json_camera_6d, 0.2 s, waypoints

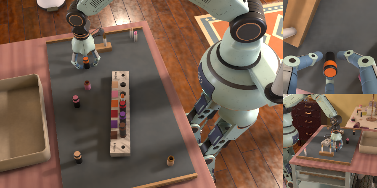R -226 -129 1403, -1 62 79, 22 77 -60, 35, tips 0 -26 146, 22 12 146, -22 13 146. Base. Camera 1073, 2 -61 -79
{"arm": {"position": [-0.226, -0.129, 1.403], "rotation": [0.975, -0.168, 0.148, 0.223, 0.770, -0.598], "gripper": 0.035, "thumb": [0.000, -0.026, 0.146], "index": [0.022, 0.012, 0.146], "middle": [-0.022, 0.013, 0.146]}, "base": [0.000, 0.000, 0.000]}

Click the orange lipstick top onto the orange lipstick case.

{"arm": {"position": [-0.226, -0.129, 1.403], "rotation": [0.975, -0.168, 0.148, 0.223, 0.770, -0.598], "gripper": 0.028, "thumb": [0.000, -0.022, 0.146], "index": [0.018, 0.010, 0.146], "middle": [-0.019, 0.011, 0.146]}, "base": [0.000, 0.000, 0.000]}
